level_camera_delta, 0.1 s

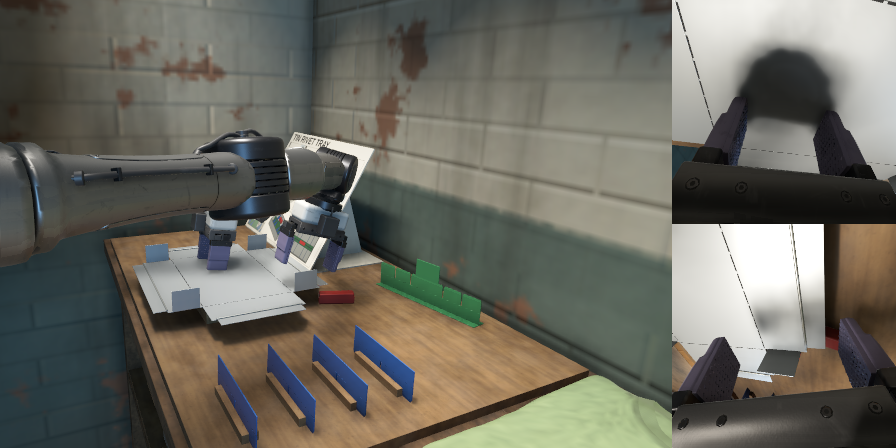R -44 310 910, -26 96 -13, 84 29 45, 94. L -237 338 978, -14 99 -8, 47 0 -88, 64. Camera 1203, 1 26 97, 100 -3 0

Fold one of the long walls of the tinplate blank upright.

R497513497500500500500 L498515499499500501501
